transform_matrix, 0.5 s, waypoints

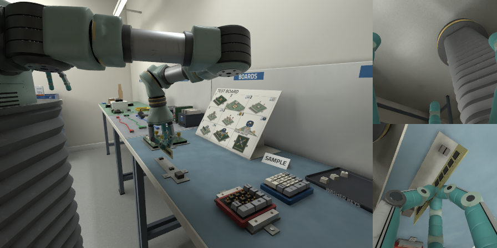R 309 -403 75, 6 -11 -99, 49 -86 13, 0, tips 0 -7 145, 5 4 146, -4 4 146. L 443 90 283, 0 0 -100, 0 -100 0, 142, tips 0 82 147, 71 -41 147, -71 -41 147. Base. Camera -321 -490 300, 97 1 -22, 1 -100 -1
right matrix: 0.867 0.495 0.061 0.309 0.499 -0.859 -0.112 -0.403 -0.003 0.128 -0.992 0.075; gripper: 0.000; thumb: 0.000 -0.007 0.145; index: 0.005 0.004 0.146; middle: -0.004 0.004 0.146
left matrix: 1.000 0.001 -0.002 0.443 0.001 -1.000 0.002 0.090 -0.002 -0.002 -1.000 0.283; gripper: 0.142; thumb: 0.000 0.082 0.147; index: 0.071 -0.041 0.147; middle: -0.071 -0.041 0.147
base: 0.000 0.000 0.000

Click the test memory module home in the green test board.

right matrix: 0.867 0.495 0.059 0.423 0.499 -0.860 -0.112 -0.354 -0.005 0.127 -0.992 0.128; gripper: 0.058; thumb: 0.000 0.029 0.114; index: -0.035 -0.020 0.094; middle: 0.036 -0.021 0.092
left matrix: 1.000 0.001 -0.003 0.444 0.001 -1.000 0.002 0.090 -0.003 -0.002 -1.000 0.282
